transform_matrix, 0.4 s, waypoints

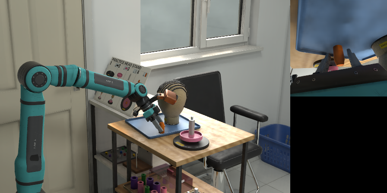R 739 -37 31, 43 -40 -81, 68 73 0, 52. Camera -309 -1720 817, 47 83 -30, 87 -49 0
matrix: -0.591 0.683 0.429 0.739 0.552 0.730 -0.403 -0.037 -0.588 -0.001 -0.809 0.031; gripper: 0.052

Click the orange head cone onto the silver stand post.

matrix: -0.591 0.683 0.429 0.739 0.552 0.730 -0.402 -0.038 -0.588 -0.001 -0.809 0.031; gripper: 0.000
